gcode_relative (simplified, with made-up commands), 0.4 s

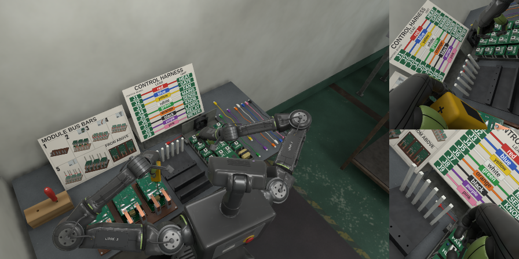R 448 -135 172, 9 4 -100, 90 43 10, 9, tips 17 30 106, 18 64 108, 6 43 74, -10 40 66, -22 39 59. L 331 162 310, 0 -4 -100, -85 53 -2, 36, tips 16 -20 125, 21 -71 126, 5 -70 125, -13 -64 122, -27 -66 109. Base. Camera -271 324 1339, 55 -31 -78, -43 -90 5

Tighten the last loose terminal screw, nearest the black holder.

T1 G91 G1 X0.0 Y0.0 Z0.0 A0.0 B0.0 C0.0 S8.9
T2 G91 G1 X1.9 Y-19.5 Z3.6 A-0.7 B-0.2 C-14.3 S20.3
